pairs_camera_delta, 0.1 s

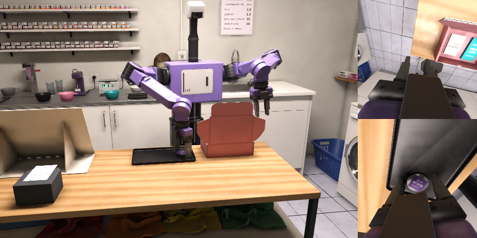R 16 153 1273, 1 96 28, -61 -22 77, 73. L 396 -28 1325, 14 95 30, -98 16 -7, 38. Base. Camera 1384, -1 -96 -28

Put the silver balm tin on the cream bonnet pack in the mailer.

R: position x=+0 y=+0 z=+0 grip=-3 | L: position x=+0 y=+0 z=+0 | base forward=+0 left=+0 turn_left=+0.0
